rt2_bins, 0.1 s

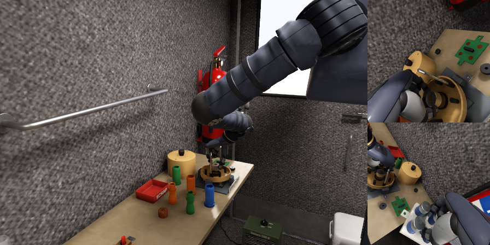R 485 -294 978, 0 0 -100, 80 60 0, 12, tips 15 28 124, 15 66 125, 6 45 62, -10 43 56, -22 42 51. L 464 -31 838, 3 17 -98, -99 12 -1, 15, tips 15 -25 124, 15 -67 125, 7 -45 62, -10 -42 56, -22 -41 52. Base. Camera -20 852 1305, 57 -78 -27, -81 -58 -2

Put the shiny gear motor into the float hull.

0 128 128 128 128 128 128 255 128 128 128 128 128 128 128 128 128 128 128 128 128 128 128 127 128 126 128 128 128 255 128 128 128 128 128 128 128 128 128 128 128 128 128 128 128 128 128 128
